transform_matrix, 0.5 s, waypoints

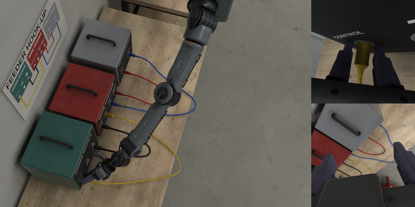R 454 60 552, 2 13 -99, -81 -57 -9, 94. L 516 836 81, 78 35 -53, -17 -69 -71, 34. Base. Camera 205 1256 1913, 1 -41 -91, -100 -6 2
right matrix: 0.581 -0.814 0.020 0.454 -0.809 -0.574 0.127 0.060 -0.092 -0.090 -0.992 0.552; gripper: 0.094
left matrix: 0.607 -0.173 0.775 0.516 -0.639 -0.687 0.347 0.836 0.472 -0.706 -0.528 0.081; gripper: 0.034
base: 0.000 0.000 0.000

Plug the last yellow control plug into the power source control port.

left matrix: 0.598 -0.172 0.783 0.398 -0.644 -0.685 0.341 0.818 0.478 -0.708 -0.521 0.175
